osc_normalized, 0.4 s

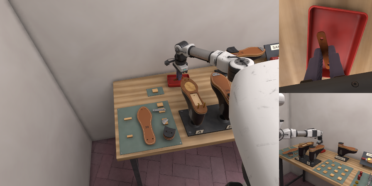R 892 177 52, -1 0 -100, 92 38 -1, 13. Base. Camera 27 314 814, 69 11 -72, 7 -99 -9

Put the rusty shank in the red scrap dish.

[0.014, 0.001, -0.033, -0.004, 0.003, -0.005, 1.00, 0.000, 0.000, 0.000]
